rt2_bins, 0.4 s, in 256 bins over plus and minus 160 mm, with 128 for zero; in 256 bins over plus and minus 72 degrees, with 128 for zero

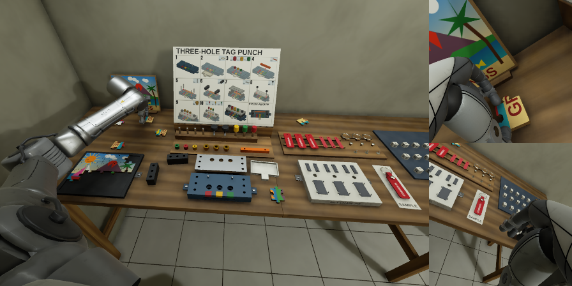R 479 -427 1049, 0 0 -100, 99 14 0, 104, tips 9 -10 133, 25 112 135, 7 113 135, -11 113 131. L 644 682 860, 0 0 -100, -86 -52 0, 20, tips 15 -25 122, 17 -75 124, 7 -47 75, -11 -44 66. Base. Head 28 42. Camera 128 40 1383, 66 35 -67, 47 -88 0

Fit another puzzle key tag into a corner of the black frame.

0 128 128 128 128 128 128 0 128 128 128 128 128 128 128 128 128 128 128 128 128 128 139 128 128 128 242 129 125 127 129 132 127 128 128 125 128 127 126 128 128 128 128 128
